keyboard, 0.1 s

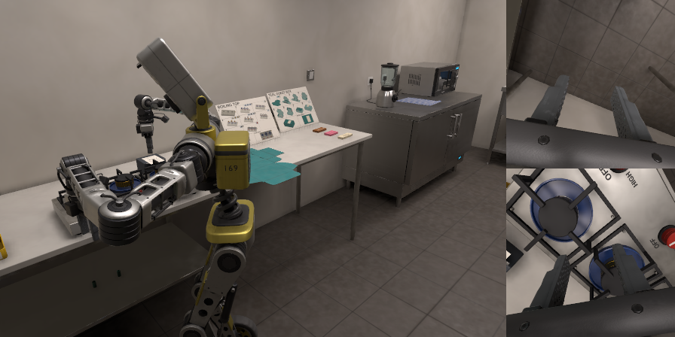R -471 486 1471, 0 100 0, 22 0 -97, 50. L -489 540 870, 0 100 0, 81 0 -59, 50. Base. Camera 702, -1 37 93, 100 3 0

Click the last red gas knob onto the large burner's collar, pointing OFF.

esc
